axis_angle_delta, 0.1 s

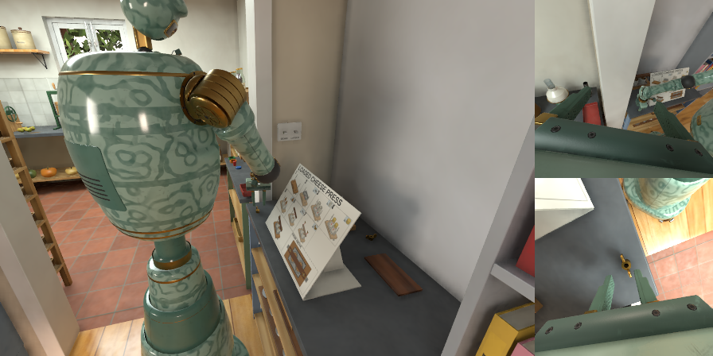R 451 -44 44, -1 -2 -100, -62 78 -1, 36. L 464 301 571, 40 -80 -45, -91 -40 -10, 110. Base. Camera -392 -657 593, 77 51 -38, 55 -83 -1

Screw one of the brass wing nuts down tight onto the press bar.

right position: -0.2 -0.1 0.0; rotation: -0.01 0.02 1.00 1.5
left position: 0.0 0.0 0.0
base: 0.0 0.0 0.0
